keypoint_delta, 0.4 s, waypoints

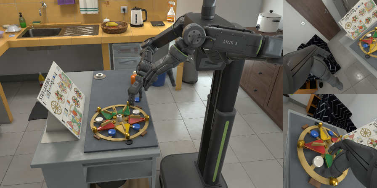R -32 737 1121, 0 100 -1, -65 0 -76, 53, tips 13 6 104, 20 72 105, 5 72 105, -8 34 54, -18 33 49. L 62 403 720, 0 100 0, 99 0 11, 81, tips 13 10 103, 18 -89 104, 3 -90 105, -11 -90 102, -24 -88 86. Base. Camera 830, 0 52 85, 100 0 0

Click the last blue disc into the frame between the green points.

R499534627513499477485500527t500500500i500500500m500500501r500500501l501500501 L500500500t500500500 B500500500
